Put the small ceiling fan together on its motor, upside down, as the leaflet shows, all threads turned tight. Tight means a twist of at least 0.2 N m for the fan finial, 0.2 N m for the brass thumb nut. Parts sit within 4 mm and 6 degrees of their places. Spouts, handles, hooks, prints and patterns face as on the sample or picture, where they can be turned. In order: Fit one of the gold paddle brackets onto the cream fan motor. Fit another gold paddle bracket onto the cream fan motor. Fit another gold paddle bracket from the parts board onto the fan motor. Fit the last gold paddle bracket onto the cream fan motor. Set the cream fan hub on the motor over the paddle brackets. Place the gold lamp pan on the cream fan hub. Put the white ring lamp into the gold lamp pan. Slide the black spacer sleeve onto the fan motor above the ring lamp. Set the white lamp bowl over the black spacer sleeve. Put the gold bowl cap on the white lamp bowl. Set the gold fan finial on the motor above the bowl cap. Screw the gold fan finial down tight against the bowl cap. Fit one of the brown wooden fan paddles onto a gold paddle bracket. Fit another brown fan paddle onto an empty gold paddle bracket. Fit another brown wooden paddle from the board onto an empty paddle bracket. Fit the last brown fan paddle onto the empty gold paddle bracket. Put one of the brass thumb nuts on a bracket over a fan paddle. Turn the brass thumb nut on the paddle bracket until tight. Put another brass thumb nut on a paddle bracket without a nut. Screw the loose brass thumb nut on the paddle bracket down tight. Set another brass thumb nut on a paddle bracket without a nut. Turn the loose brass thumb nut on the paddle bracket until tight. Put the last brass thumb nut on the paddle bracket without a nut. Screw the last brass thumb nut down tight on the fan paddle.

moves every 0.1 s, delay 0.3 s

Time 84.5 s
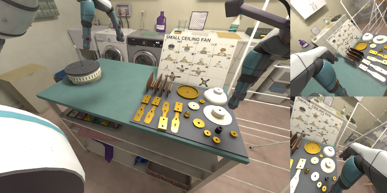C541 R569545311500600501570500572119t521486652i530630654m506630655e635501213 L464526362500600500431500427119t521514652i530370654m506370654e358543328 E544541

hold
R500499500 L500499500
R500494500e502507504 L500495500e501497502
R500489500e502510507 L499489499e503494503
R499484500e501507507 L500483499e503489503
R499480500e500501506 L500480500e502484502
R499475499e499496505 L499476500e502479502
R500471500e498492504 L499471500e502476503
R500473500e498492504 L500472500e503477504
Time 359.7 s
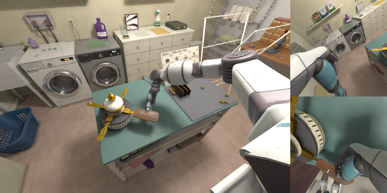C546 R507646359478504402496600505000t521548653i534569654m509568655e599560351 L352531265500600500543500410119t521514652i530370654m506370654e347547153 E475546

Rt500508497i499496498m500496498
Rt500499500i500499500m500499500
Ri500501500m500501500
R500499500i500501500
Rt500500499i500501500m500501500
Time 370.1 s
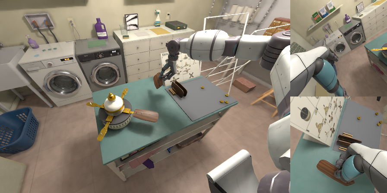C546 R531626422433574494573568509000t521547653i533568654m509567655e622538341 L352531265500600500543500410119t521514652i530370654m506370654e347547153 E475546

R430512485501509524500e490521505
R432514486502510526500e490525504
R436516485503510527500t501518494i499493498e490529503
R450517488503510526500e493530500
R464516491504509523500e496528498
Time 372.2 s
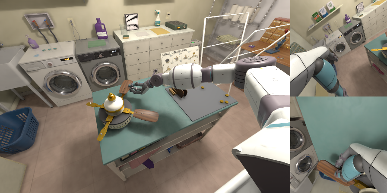C546 R474641412403506523506600503000t521548653i533568655m509567655e612563345 L352531265500600500543500410119t521514652i530370654m506370654e347547153 E475546

R500506500
R500506500
R500505500
R501505500
R500504500
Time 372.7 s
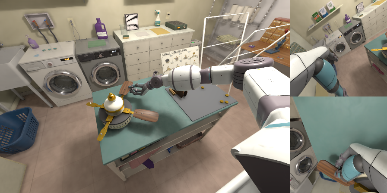C546 R474644412403506524506600503000t521548653i533568655m509567655e611564345 L352531265500600500543500410119t521514652i530370654m506370654e347547153 E475546

R500503500
hold
hold
Rt500513495i499494497m499493497
Rt500504499i500498499m500498499
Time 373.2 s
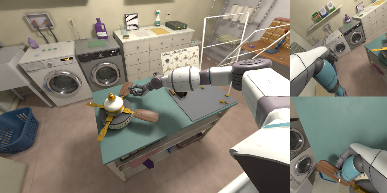C546 R474646412403506524506600503000t521547653i533568655m509567655e610566345 L352531265500600500543500410119t521514652i530370654m506370654e347547153 E475546

Rt500499500i500501500m500501500
R501500500
R506500499i500501500m500501500
R513500497t500500499i500501500m500501500
R521500495t500498500i500504500m500503500
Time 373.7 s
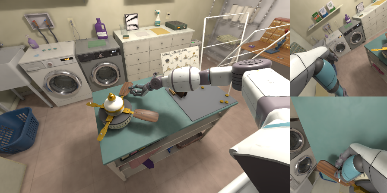C546 R474646412403506524506600503003t521546654i534569655m510568655e610566345 L352531265500600500543500410119t521514652i530370654m506370654e347547153 E475546

R526500493t500494500i500506500m500507500
R525500494500499500500t500494500
R519500496500497499500t500497500
R512499500499491497500e506502496
R509498503499485494500
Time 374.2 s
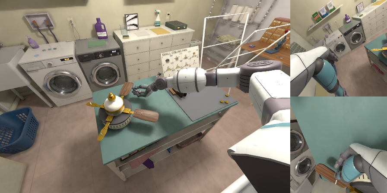C546 R483646410403506524507600503011t521542653i533574655m509573655e617565341 L352531265500600500543500410119t521514652i530370654m506370654e347547153 E475546

R511496506499476490500
R515495508500469488500
R519493510502465486500
R522493510503463486500
R524492511505462485500e465488522
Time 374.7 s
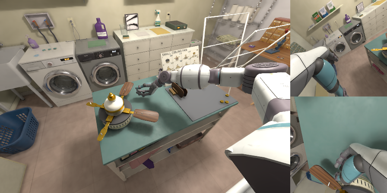C546 R490646410401517499517599504015t521540653i534576655m510576655e620566339 L352531265500600500543500410119t521514652i530370654m506370654e347547153 E475546

R525493510507461486500e464486522
R526492510510461487500e467485519
R528494509511462488500e471487516
R529492510513462489500e478485512
R530494508514462491500e486485509
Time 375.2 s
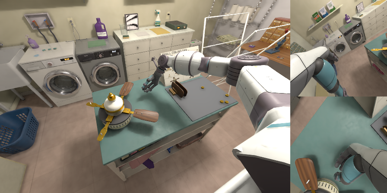C546 R503643412428540444529591528015t521540653i534576655m509576655e606563348 L352531265500600500543500410119t521514652i530370654m506370654e347547152 E475546

R531494507514462493500
R531493507515462495500
R532493506516462497500
R533495505516462499500e521487492
R534495504515462501500
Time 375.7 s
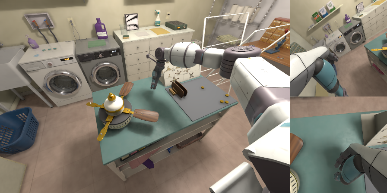C546 R521641415480563425512578562015t521540653i534576655m510576655e597556353 L352531265500600500543500410119t521514652i530370654m506370654e347547153 E475546

R534494503515462503500
R535496502514463506500
R535496502513463508500
R535495502511463510500e539496476
R535497501510463511500e536497476
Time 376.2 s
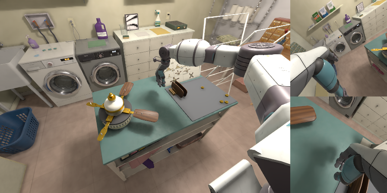C546 R539640418525582448464558573015t521540653i534576655m510576655e608551349 L352531265500600500543500410119t521514652i530370654m506370654e347547153 E475546

R533496502509463512500e533500476
R532498502507463513500e527503479
R530500502505463514500e519505484
R528499503503464515500e512506489
R526500503501464515500e503508496
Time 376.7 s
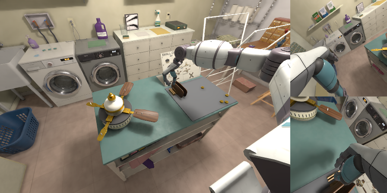C546 R557637421531594485416535542015t521540653i534576655m510576655e627550336 L352531265500600500543500410119t521514652i530370654m506370654e347547153 E475546

R523503503499464515500e493511504
R516503503498468513500
R510503503497473511500
R506505501497481507500
R503505501498489504500
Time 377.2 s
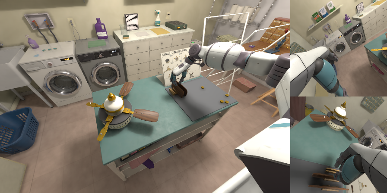C546 R569638422510600503402510483015t521540653i534576655m510576655e632553332 L352531265500600500543500410119t521514652i530370654m506370654e347547153 E475546

R501508500499495501500
R500510499
R500508499499500499500
hold
hold
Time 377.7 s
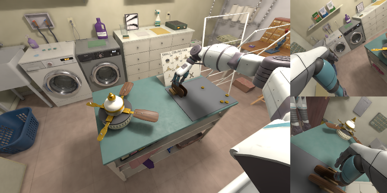C546 R571640423499600501409500460015t521540653i534576655m510576655e626558336 L352531265500600500543500410119t521514652i530370654m506370654e347547153 E475546

R500500500
hold
R500501500t500501500i500499500m500499500
R500503500
R500505501
R500505501
R500505500
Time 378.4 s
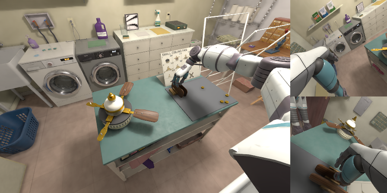C546 R571642423500600500408500460015t521540653i534576655m509576655e625559337 L352531265500600500543500410119t521514652i530370654m506370654e347547153 E475546

R500505500
R500505500
R500505500
R500506500
R500506500
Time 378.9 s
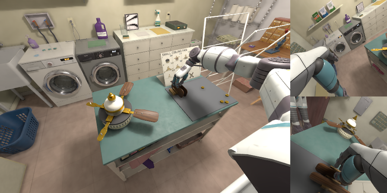C546 R572644423500600500408500460013t521541653i534575655m509575655e625560337 L352531265500600500543500410119t521514652i530370654m506370654e347547153 E475546

R500506500
R500505500
R500504500
R500503500
hold
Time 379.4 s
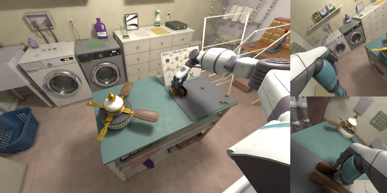C546 R572647423500600500408500460013t521541653i534575655m509575655e624561337 L352531265500600500543500410119t521514652i530370654m506370654e347547153 E475546

R500501500
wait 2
Rt500504500i500496500m500496500
Rt500505500i500495500m500494500
Rt500505500i500494500m500494500
Rt500505500i500494500m500493500
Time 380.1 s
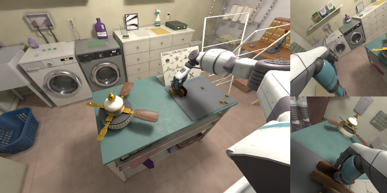C546 R572649423500600500408500460013t521541653i534575655m509575655e623562337 L352531265500600500543500410119t521514652i530370654m506370654e347547153 E475546

Rt500505500i500494500
Rt501505498i499498499m499497498
Rt501513495i499496497m499495496
Rt502519493i498493496m499492495
R501500501
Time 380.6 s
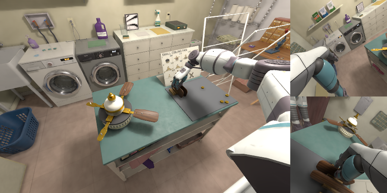C546 R571649423500600500408500460002t521545654i534568655m510568656e623562337 L352531265500600500543500410119t521514652i530370654m506370654e347547153 E475546

R502500501i498492497m499491496
R503498501
R502495501
R501488501e503492499
R500481500e505489498
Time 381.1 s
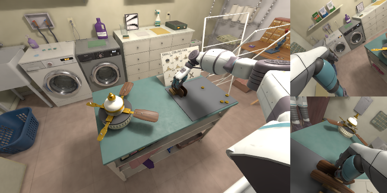C546 R572649423500600500408500460000t521548653i533568654m510568655e623562337 L352531265500600500543500410119t521514652i530370654m506370654e347547153 E475546

R500473500e507487497
R500469500e506488497
R500467500e506488497
R500466500e506488497
R500472499e505490498
